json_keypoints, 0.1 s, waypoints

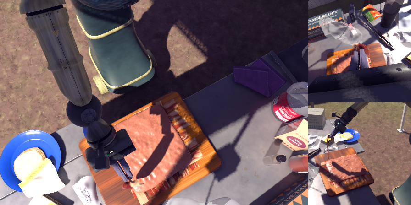R 715 -243 266, 71 1 -70, 1 -100 -1, 4. Camera 757 -184 939, -26 15 -95, 49 87 0
{"arm": {"points": [629.7, -244.5, 350.1, 714.7, -230.9, 265.6, 714.9, -254.8, 265.4]}}

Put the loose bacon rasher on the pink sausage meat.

{"arm": {"points": [665.5, -177.2, 343.9, 747.5, -160.0, 257.4, 749.0, -181.8, 257.2]}}
